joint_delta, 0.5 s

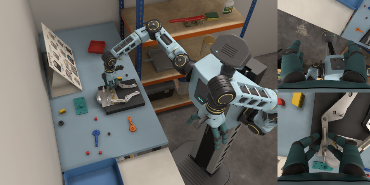R joints 54 108 -75 100 -83 69 90, 310 -572 65, 0 0 -100, 12 99 0, 20, tips 18 -18 131, 19 19 131, -19 18 130, -19 -18 131. L joints 162 15 -136 60 -26 115 -60, 412 166 533, 0 0 -100, 0 -100 0, 112, tips 19 66 131, 19 -66 131, -19 -66 131, -19 66 131. Torso joints 714. Base. Camera 959 417 1375, -43 -48 -76, -76 65 2

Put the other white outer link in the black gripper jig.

R508512525513505531502500t500500500i500500499m500511502r500500500 L501501500501500500500500 B500500500
